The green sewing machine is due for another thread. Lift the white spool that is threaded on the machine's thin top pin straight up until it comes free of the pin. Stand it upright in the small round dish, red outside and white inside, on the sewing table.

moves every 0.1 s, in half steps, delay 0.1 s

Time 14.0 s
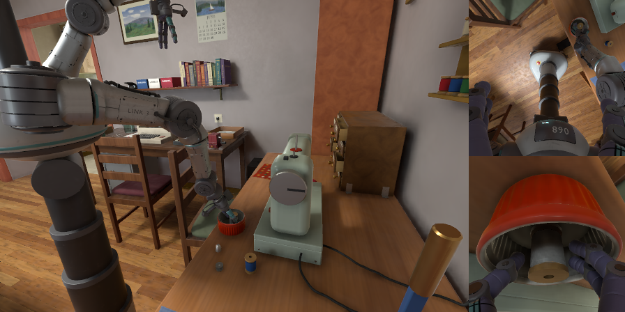C519 R492611405541588523452499588035t500476596i508523596m492523597e465521377 L452475426500600500557500418083t500550596i508451597m492451597e405459416

R499460498e505458506
R495440498
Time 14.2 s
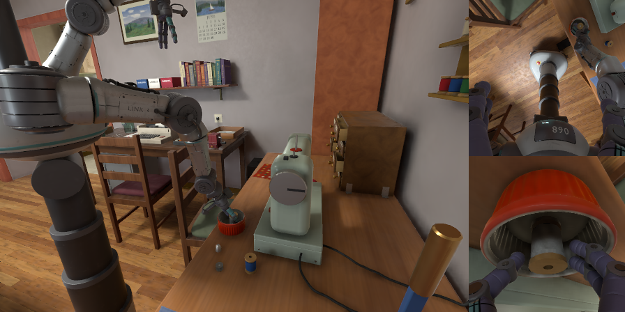C519 R492608405541588523452499588035t500476596i508523596m492523597e465519377 L453475426500600500557500418083t500550596i508451597m492451597e405459416

R489426494
R473426484
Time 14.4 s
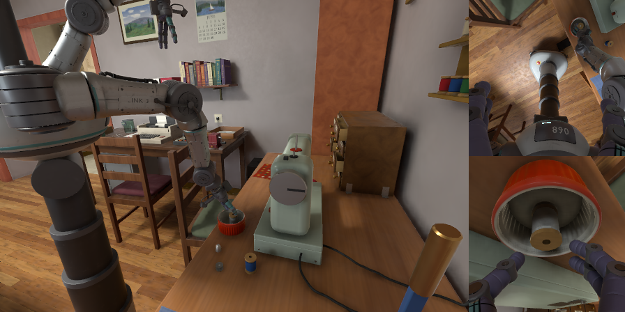C519 R491600405541588523453499588035t500476596i508523596m492523597e466513377 L452475426500600500557500418083t500550596i508451597m492451597e405458415

R459434477
R457446478
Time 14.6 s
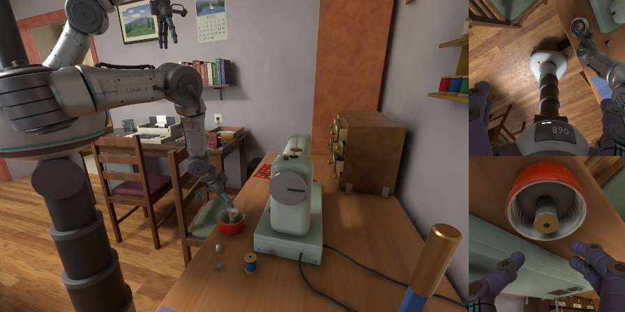C519 R487593403541588523453499588035t500476596i508523596m492523597e467504376 L453475426500600500557500418083t500550596i508451597m492451597e405458415

R463460482
R480480489
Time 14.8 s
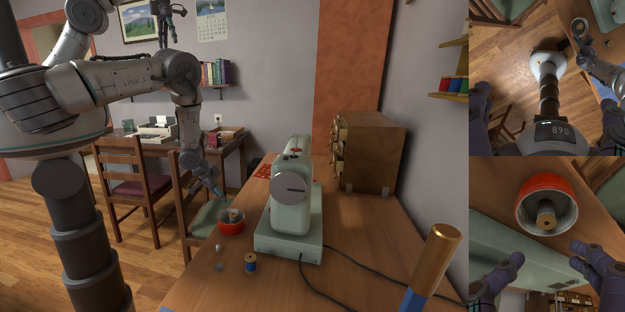C519 R484588401541588523452499588035t500476596i508523596m492523597e467497375 L452475426500600500557500418083t500550596i508451597m492451597e405458415

R494494496
hold
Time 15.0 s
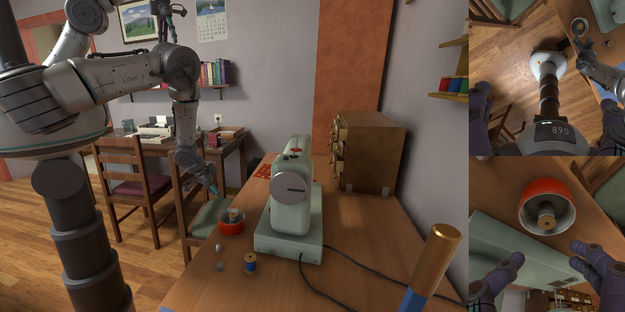C519 R481586400541588523452499588035t500476596i508523596m492523597e467494374 L452475426500600500557500418083t500550596i508451597m492451597e405458415

hold
hold
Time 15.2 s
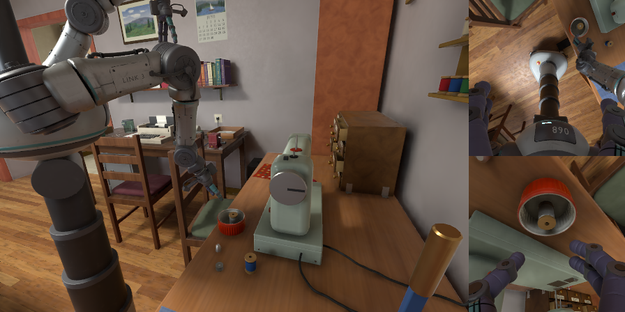C519 R481585400541588523453499588035t500476596i508523596m492523597e467494374 L453475426500600500557500418083t500550596i508451597m492451597e405458415

hold
R500502500
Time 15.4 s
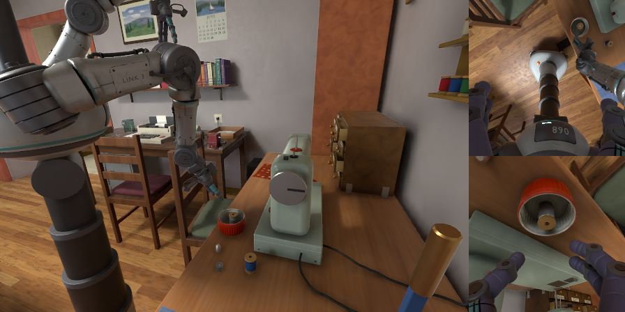C519 R481585400541588523453499588035t500476596i508523596m492523597e467494374 L452475426500600500557500418083t500550596i508451597m492451597e405458415

hold
hold
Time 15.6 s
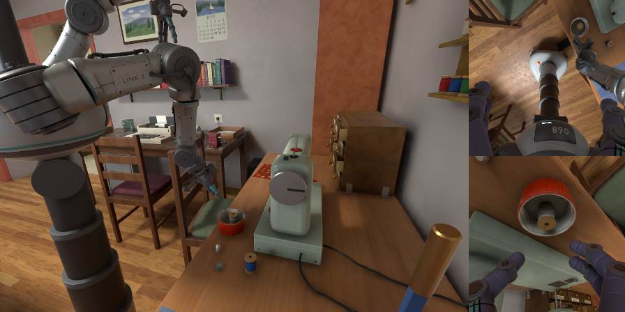C519 R481586400541588523453499588035t500476596i508523596m492523597e467495374 L452475426500600500557500418083t500550596i508451597m492451597e405458415

hold
hold
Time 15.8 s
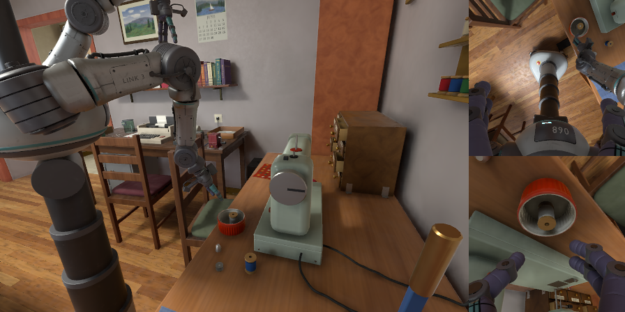C519 R481586400541588523453499588035t500476596i508523596m492523597e467495374 L452475426500600500557500418083t500550596i508451597m492451597e405458415

hold
hold
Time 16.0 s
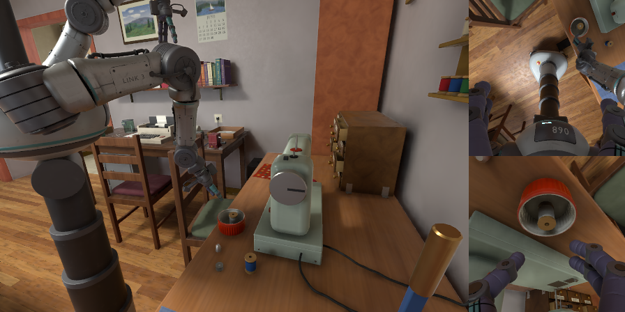C519 R481586400541588523453499588035t500476596i508523596m492523597e467495374 L452475426500600500557500418083t500550596i508451597m492451597e405458415

hold
hold
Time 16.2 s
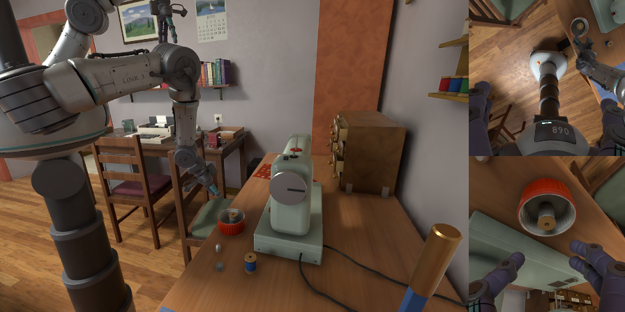C519 R481586400541588523453499588035t500476596i508523596m492523597e467495374 L452475426500600500557500418083t500550596i508451597m492451597e405458415

hold
hold
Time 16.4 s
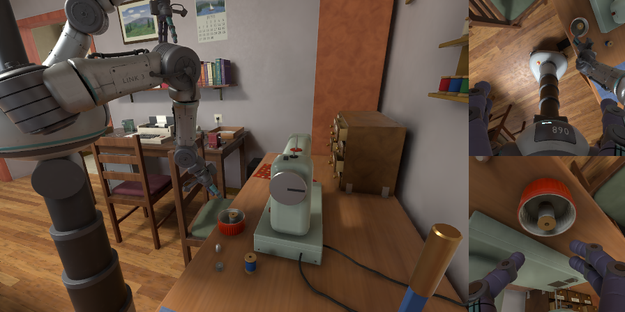C519 R481586400541588523453499588035t500476596i508523596m492523597e467495374 L452475426500600500557500418083t500550596i508451597m492451597e405458415

hold
hold
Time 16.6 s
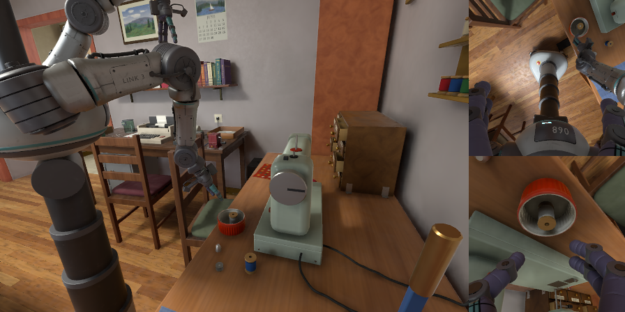C519 R481586400541588523453499588035t500476596i508523596m492523597e467495374 L452475426500600500557500418083t500550596i508451597m492451597e405458415

hold
hold
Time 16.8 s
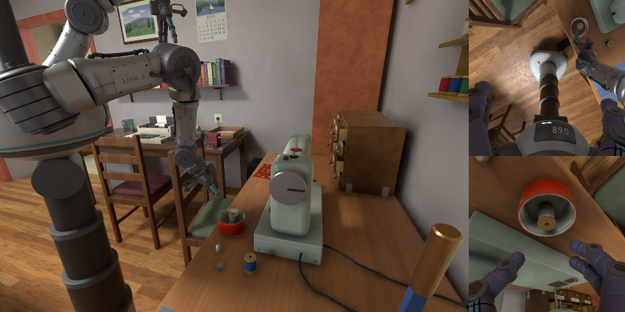C519 R481586400541588523453499588035t500476596i508523596m492523597e467495374 L452475426500600500557500418083t500550596i508451597m492451597e405458415

hold
hold
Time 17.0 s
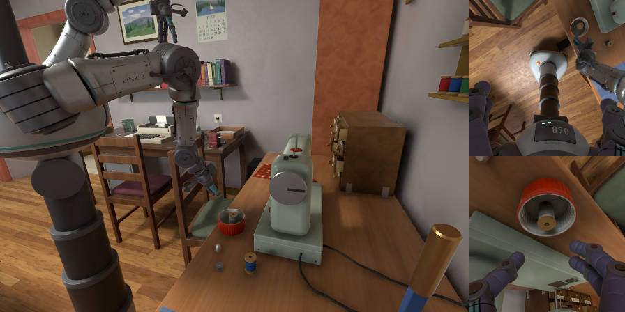C519 R481586400541588523453499588035t500476596i508523596m492523597e467495374 L452475426500600500557500418083t500550596i508451597m492451597e405458415

done
